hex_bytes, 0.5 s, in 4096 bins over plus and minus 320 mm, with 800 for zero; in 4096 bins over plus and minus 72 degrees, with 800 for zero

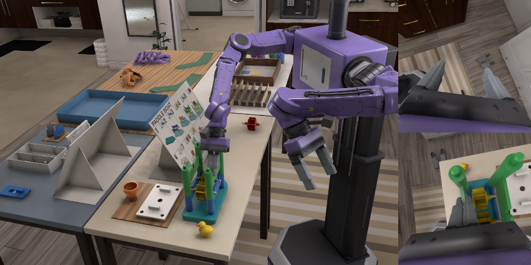R -11 797 1110, -15 86 -48, -96 0 29, 5. L 269 630 826, 37 82 -43, -75 -1 -66, 80. Base. Camera 963, -4 50 87, 100 7 0

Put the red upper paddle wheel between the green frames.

8078027F5800800800C34800800800800800800252800800800
